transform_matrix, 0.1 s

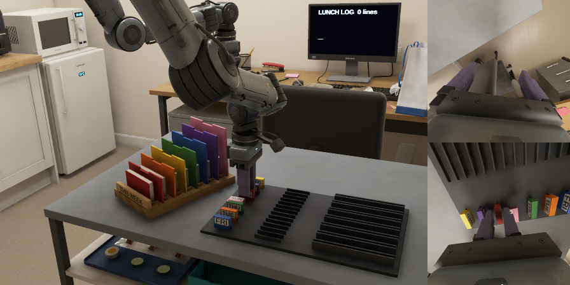R 364 -137 882, 0 0 -100, -78 -63 0, 24. L 555 350 1048, 0 0 -100, 0 100 0, 94. Base. Camera -128 -1056 1410, 38 85 -36, 91 -42 -4
right matrix: 0.630 -0.776 -0.001 0.364 -0.776 -0.630 -0.003 -0.137 0.002 0.003 -1.000 0.882; gripper: 0.024
left matrix: -1.000 0.000 0.000 0.555 0.000 1.000 0.000 0.350 0.000 0.000 -1.000 1.048; gripper: 0.094
base: 0.000 0.000 0.000

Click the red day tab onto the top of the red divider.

right matrix: 0.630 -0.777 0.001 0.364 -0.777 -0.630 -0.002 -0.137 0.002 0.001 -1.000 0.878; gripper: 0.001
